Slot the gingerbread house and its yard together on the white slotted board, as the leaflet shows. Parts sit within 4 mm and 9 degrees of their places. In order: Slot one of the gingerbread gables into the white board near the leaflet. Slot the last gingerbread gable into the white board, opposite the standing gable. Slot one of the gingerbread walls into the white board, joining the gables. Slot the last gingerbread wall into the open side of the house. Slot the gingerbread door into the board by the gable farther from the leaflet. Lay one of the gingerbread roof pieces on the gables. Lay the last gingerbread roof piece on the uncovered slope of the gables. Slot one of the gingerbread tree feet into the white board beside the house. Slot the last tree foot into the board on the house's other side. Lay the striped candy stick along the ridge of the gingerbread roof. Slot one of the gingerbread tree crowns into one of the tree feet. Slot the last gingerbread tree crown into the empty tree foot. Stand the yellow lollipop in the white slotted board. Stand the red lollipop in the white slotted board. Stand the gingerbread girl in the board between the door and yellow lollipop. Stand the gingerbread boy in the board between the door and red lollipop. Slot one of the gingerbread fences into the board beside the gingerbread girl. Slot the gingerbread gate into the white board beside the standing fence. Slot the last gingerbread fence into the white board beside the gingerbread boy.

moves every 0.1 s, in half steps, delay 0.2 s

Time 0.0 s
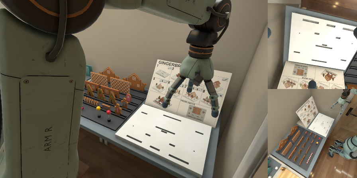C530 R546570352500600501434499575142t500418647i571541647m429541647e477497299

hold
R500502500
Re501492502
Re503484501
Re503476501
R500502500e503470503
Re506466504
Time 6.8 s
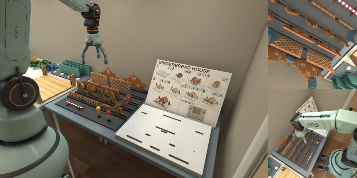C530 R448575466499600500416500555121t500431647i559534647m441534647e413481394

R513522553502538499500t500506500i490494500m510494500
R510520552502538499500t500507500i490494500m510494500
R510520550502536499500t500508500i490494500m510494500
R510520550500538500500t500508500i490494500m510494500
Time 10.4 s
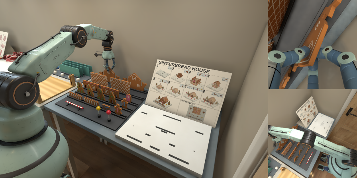C530 R454614528500600500550500587005t500487646i507506644m494506644e427539447

Rt500516492i489489492
Rm510489492
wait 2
Rt500515492i490488491m510488492
R500498500
R500480500
R502458499
R506444493501500497500t500516491i490487491m509487491
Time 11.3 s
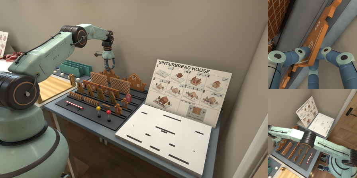C530 R454614528500600500550501587004t500487646i506506644m494506644e427538447

R512440481
R525438463500500500500
R539436443i491487492m508487492
R548444429
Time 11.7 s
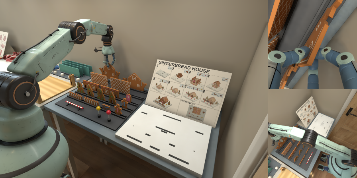C530 R457600524501600500550499587004t500487646i507505644m494505644e428528443

R555452422
R559460417504500499500
R560464414507500495500t500516491i487491490m513491490
R560470414510500492500
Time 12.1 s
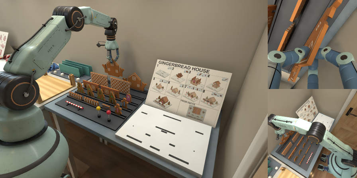C530 R467590510501600501550499587004t500487646i506505644m494505644e431511430

R561476411514500491500
R561480411517500489500
R564482413519500489500
R566488412517502489500
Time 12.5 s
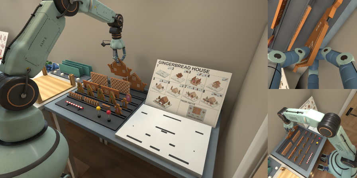C530 R480585492506599511549488586004t500487646i506506644m494506644e430496413

R566494412516502490500
R567500416514500491500
R570506417511500494500
R570512419
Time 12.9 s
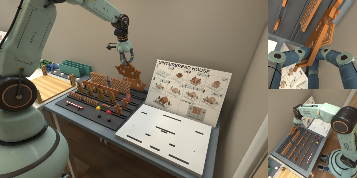C530 R495583474514596524549472583004t500487646i506506644m494506644e430488400

R572518418
R571526421
R572530423
R569532426
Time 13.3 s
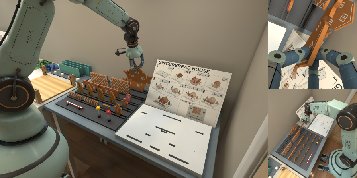C530 R510586456515595527548469582004t500487646i506506644m494506644e436489395

R570536423
R568536424
R568534424
R566534425
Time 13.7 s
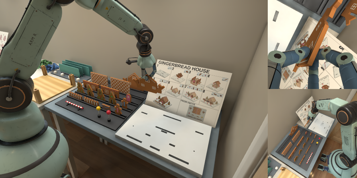C530 R526593439515595527548469582004t500487646i506506644m494506644e447493392

R567534422
R567534420
R562532426
R537520455
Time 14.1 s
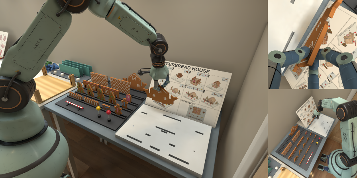C530 R540601423515595527548469582004t500487646i506506644m494506644e458500386

hold
hold
hold
R518514479
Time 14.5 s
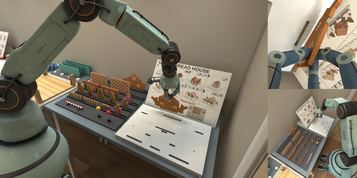C530 R547604414516595527548469582004t500487646i506506644m494506644e462503384

R534528460
R528532466
R512526487
R501516497
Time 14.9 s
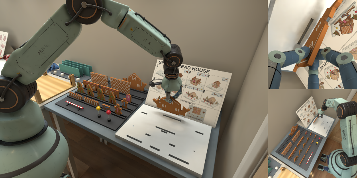C530 R551608409516595527548469582004t500487646i506506644m494506644e466507382

Rt500515492i488489490m512489490
R499500498
hold
hold
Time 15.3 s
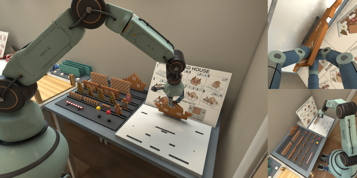C530 R552611409516595527548469582004t500487646i506506644m494506643e467508382

hold
R499502498
R498506494498502501500
R497508492
R497506492
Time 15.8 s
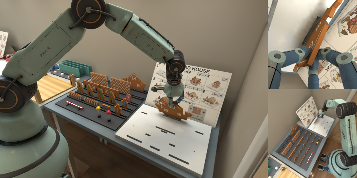C530 R552612408516595526549469582004t500487646i506506644m494506643e467508382

R498504494499500503500
R500502500495500504500
R507502512486500507500
R514502527477500513500
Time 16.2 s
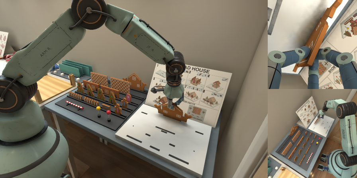C530 R551613407514596524549472582004t500487646i506506644m494506643e468508382

R521502535472500517500i487490491m512490491
R523504534472500517500
R520504531476500515500
R516504526479500512500
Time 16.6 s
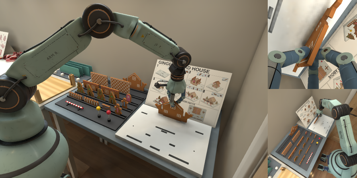C530 R555613413503600506551493586004t500487646i506506644m494506644e474520389

R507504514486500507500
R502502506
hold
hold
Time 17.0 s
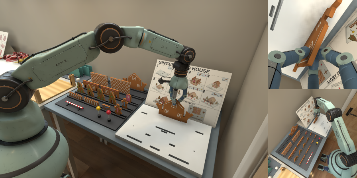C530 R557614416497600495551505586004t500487646i506506644m494506644e478530393

Rt500511494i490493493m510493493
R500498500t500504498i497497498m503497498
R500496500t500499500i501500500m499500500
R500494500t500497500i503501500m497501500
R500480500t500495500i504502500m496502500
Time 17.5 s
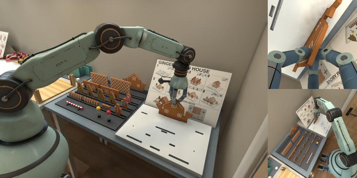C530 R557614416497600496551505586005t500486646i506506644m494506644e478530393

R500466500t500485499i517509501m484508501
R500458500t500485500i517508502m483508502
R498458501t500490500m486506502
R493464511
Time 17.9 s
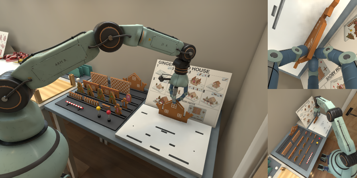C530 R557609416497600496551505586024t500476646i515511645m485510644e477527393

R486474524t500501500m497501501
R469478550i501500501
R455480570
R446484584
